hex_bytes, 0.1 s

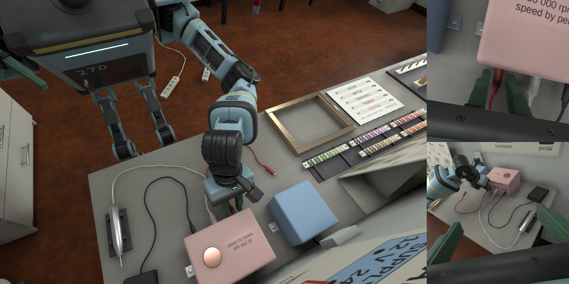R -352 282 254, 81 46 -37, -43 3 -90, 110. L 63 549 142, 17 91 -37, -90 0 -43, 25. Base. Camera 595, 2 84 54, 100 -2 0

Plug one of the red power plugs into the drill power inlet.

800800800800800800000800800800800800800B94800800800
